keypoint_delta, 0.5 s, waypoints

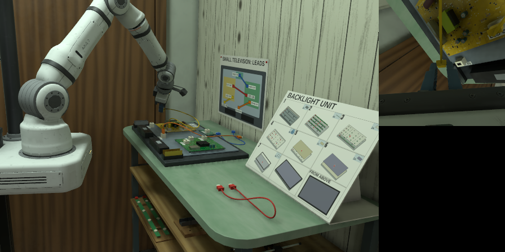R -119 305 1588, -13 79 60, -21 57 -79, 17. Base. Camera 426, 1 24 97, 100 -2 0

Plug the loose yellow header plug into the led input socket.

R413485514604508470628485494 B500500500
